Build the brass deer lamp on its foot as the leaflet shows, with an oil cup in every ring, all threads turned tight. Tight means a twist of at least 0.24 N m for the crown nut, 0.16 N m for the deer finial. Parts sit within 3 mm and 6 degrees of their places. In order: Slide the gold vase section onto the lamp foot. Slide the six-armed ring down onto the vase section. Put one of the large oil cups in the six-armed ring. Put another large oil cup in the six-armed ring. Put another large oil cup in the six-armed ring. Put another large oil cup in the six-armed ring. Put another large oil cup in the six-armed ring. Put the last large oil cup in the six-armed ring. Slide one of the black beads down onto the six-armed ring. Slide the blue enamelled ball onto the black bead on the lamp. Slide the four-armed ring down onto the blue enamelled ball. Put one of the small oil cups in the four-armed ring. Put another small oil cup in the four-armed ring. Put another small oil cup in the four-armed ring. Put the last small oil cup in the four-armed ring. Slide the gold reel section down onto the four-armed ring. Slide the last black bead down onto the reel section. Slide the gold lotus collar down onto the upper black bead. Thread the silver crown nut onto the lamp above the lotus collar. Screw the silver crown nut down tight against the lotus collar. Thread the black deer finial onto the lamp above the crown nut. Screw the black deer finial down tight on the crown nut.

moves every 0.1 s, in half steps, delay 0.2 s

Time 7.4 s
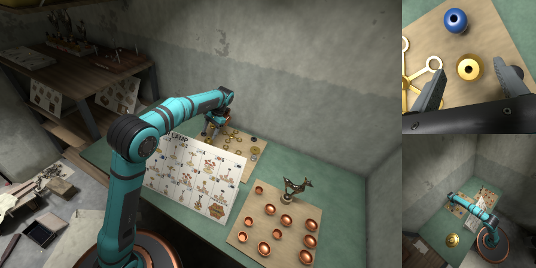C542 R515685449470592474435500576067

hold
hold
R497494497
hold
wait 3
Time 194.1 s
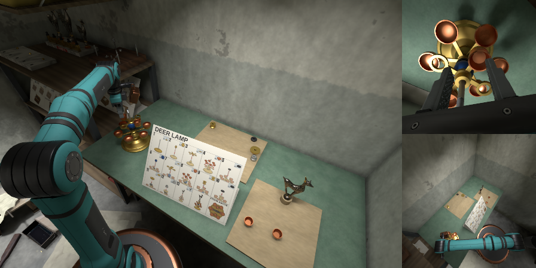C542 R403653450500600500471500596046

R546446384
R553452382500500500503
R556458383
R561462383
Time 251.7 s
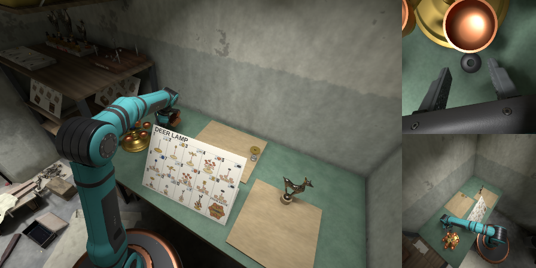C542 R438693461461591484462500593052

hold
hold
R498504499
R496512500
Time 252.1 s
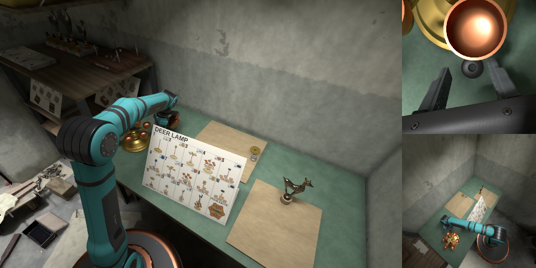C542 R437695461461591484461500592052

R494522499
R494528499
R494528498
R496526498
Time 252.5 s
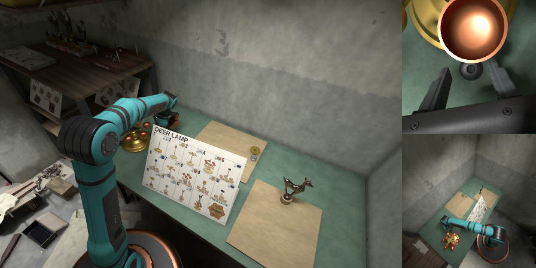C542 R437698461461591484461500592052

R498518499
hold
R499502497
hold
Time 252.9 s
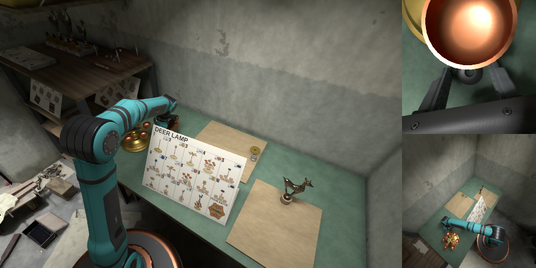C542 R436702461461591484461500592052

R499498497500500500473
hold
R500498500
hold
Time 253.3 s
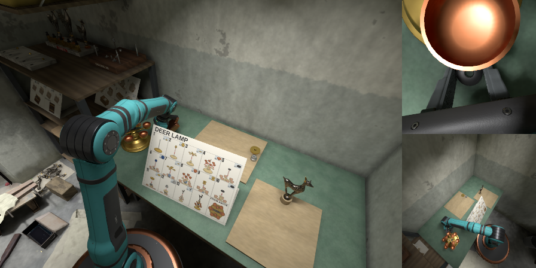C542 R436703461461591484461500592036

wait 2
R503492499
R506484501
R513466501
R519444502
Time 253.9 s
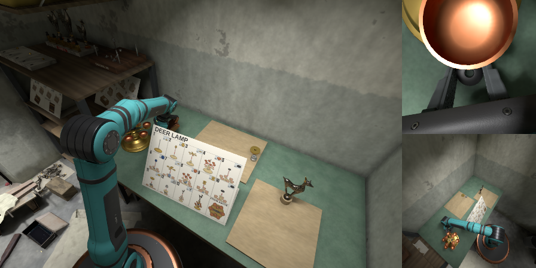C542 R437702461461591483461500592036

R527414498
R528390495501500498500
R518372488
R501366483
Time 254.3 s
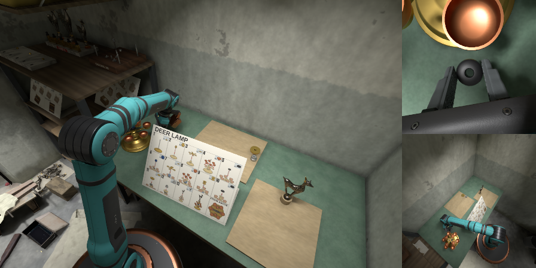C542 R440692462461591484461500592036

R474366480
R453370478
R431380477
R421388477
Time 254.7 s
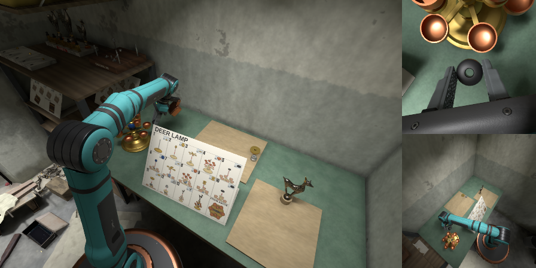C542 R438666459462591484461500592036

R407396478
R404404476
R404422476498500504500
R413444476
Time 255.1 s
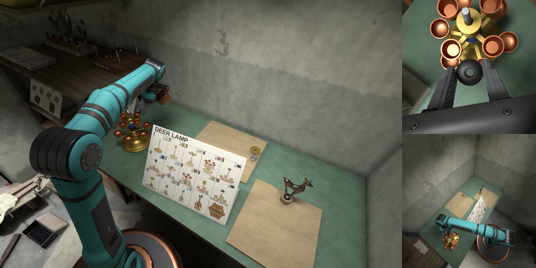C542 R423648455462591484461500592036

R437476484
R462502488
R484514496
R495508496
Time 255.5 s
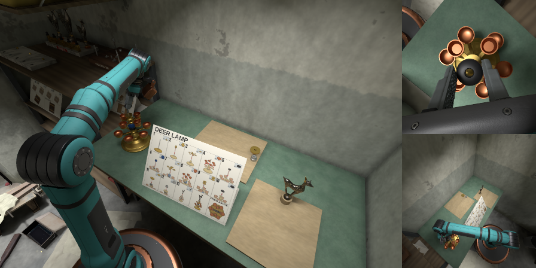C542 R411642452461591483461500592036

hold
hold
R501498498
R501502498
R501506498
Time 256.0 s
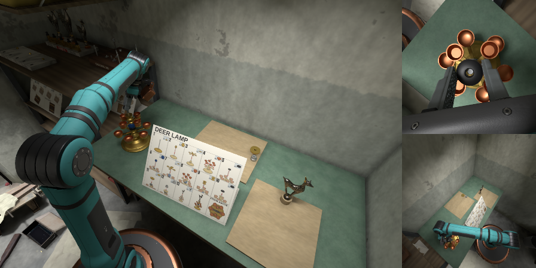C542 R410643452461591483461500592036

R501510498
R499510497
R499510497
hold
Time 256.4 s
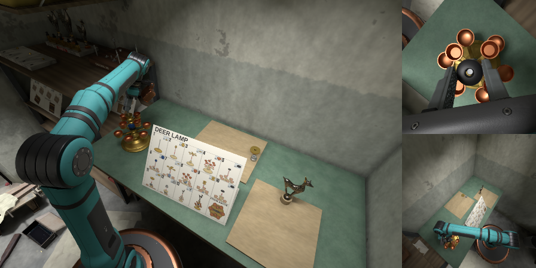C542 R410645452461590483461500592036

hold
R501498498
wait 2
R501504498
R501512498
R501524498
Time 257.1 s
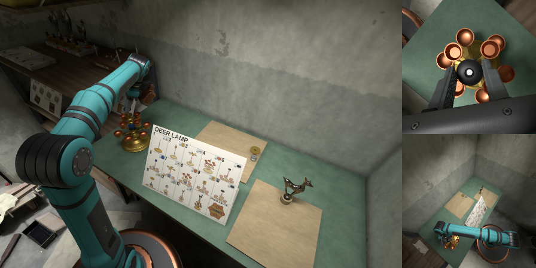C542 R410646452461591483461500592036

R501530498
R501528498
R501522498
R501514498
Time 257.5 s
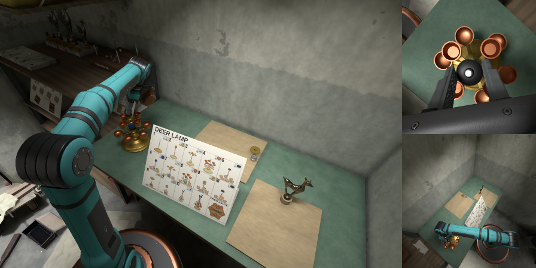C542 R410651452461590483461500592036

R501508498
R499504497
hold
hold
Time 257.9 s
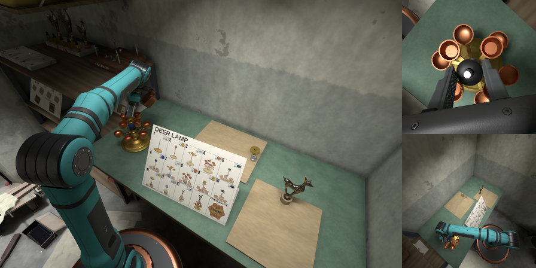C542 R410653452461590483461500592036

R501498498500500500511
hold
hold
hold
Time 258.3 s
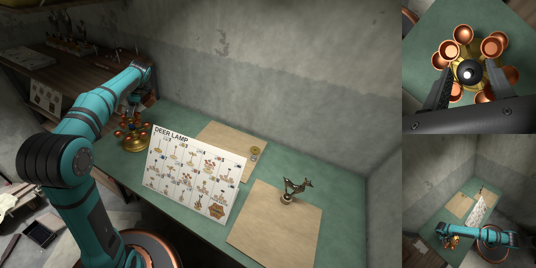C542 R410653452461591483461500592047

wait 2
R506496501
R514492502
R535486509501498498500
R558482512
R590484514502496496500
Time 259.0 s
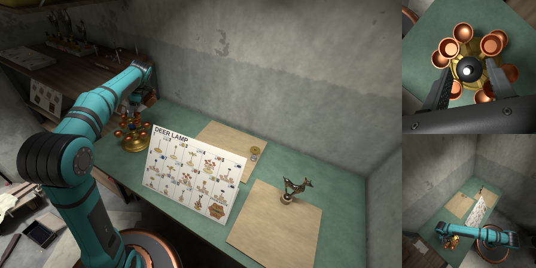C542 R413652452461591483461500592047

R615488511502494494505
R633494506503492493500
R638498501504492491504
R640508497504490491500
